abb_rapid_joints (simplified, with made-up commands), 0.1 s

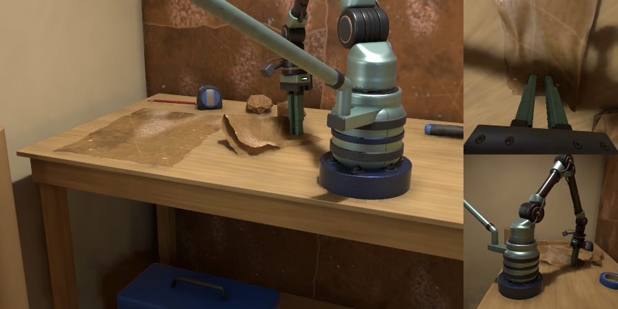R joints 21 33 119 37 82, 310 -118 835, -13 5 -99, 97 -21 -14, 14. Camera -701 888 1259, 74 -59 -32, -62 -78 -1
MoveAbsJ [20.9,32.7,118.6,36.9,81.6], v10, fine, tool0;
g_MoveTo 14.3;

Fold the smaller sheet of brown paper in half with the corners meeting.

MoveAbsJ [20.9,33.8,118.4,36.6,81.6], v50, fine, tool0;
g_MoveTo 8.3;
